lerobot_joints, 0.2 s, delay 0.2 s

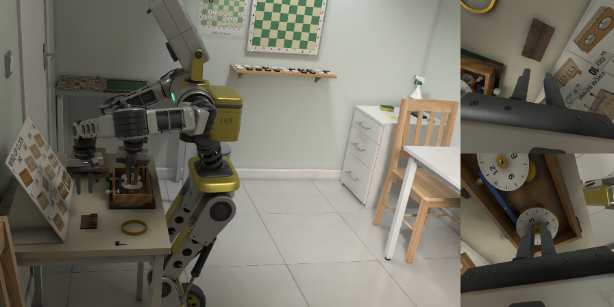R joints 64 5 -90 115 -115 99 32, 247 50 74, 0 0 -100, -97 25 0, 12. L joints 102 43 -118 111 -89 68 -15, 405 176 102, 0 0 -100, 99 17 0, 26. Torso joints 404. Base. Camera 330 1680 854, -24 -90 -37, -97 21 11
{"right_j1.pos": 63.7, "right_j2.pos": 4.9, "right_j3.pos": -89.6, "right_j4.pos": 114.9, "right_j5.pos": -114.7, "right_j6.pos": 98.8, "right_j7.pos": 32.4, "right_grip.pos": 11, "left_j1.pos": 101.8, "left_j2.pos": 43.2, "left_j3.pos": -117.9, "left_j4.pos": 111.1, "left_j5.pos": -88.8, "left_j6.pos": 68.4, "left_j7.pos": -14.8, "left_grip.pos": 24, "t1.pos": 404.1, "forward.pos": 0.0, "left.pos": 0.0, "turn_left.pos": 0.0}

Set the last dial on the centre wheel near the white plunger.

{"right_j1.pos": 62.9, "right_j2.pos": 4.7, "right_j3.pos": -89.9, "right_j4.pos": 114.6, "right_j5.pos": -115.8, "right_j6.pos": 99.0, "right_j7.pos": 35.9, "right_grip.pos": 0, "left_j1.pos": 101.8, "left_j2.pos": 43.2, "left_j3.pos": -117.9, "left_j4.pos": 111.1, "left_j5.pos": -88.8, "left_j6.pos": 68.4, "left_j7.pos": -14.8, "left_grip.pos": 24, "t1.pos": 404.1, "forward.pos": -0.2, "left.pos": 0.0, "turn_left.pos": 0.0}
